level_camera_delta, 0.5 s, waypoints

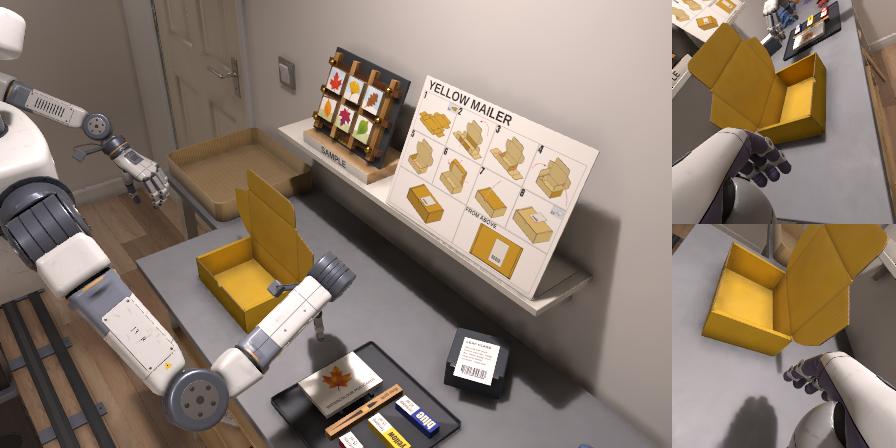R -50 945 986, 0 100 0, -21 0 98, 96, tips 15 -9 124, 21 103 125, 4 103 125, -12 104 121, -28 98 106. L -504 911 1389, 9 100 -3, -91 9 41, 50, tips 15 -14 124, 21 -79 126, 4 -79 125, -12 -80 122, -27 -82 109. Base. Camera 1899, 0 58 81, 100 1 0

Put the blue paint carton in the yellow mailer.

R575519441500545500456t500521501i500478501m500477500r500478500l500485503 L500500499500500500501t500500500i500500500m500499501r500500500l500500500 B500500500
